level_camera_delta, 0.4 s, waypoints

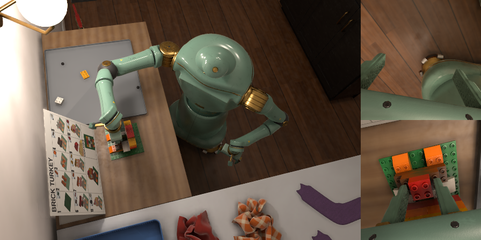R -166 1238 474, 0 100 0, -30 0 95, 41. L 462 1628 516, 0 100 -1, -87 0 50, 110. Base. Camera 2122, 10 90 42, 99 -11 0

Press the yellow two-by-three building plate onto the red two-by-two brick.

R482468532500514500500 L500500500 B500500500
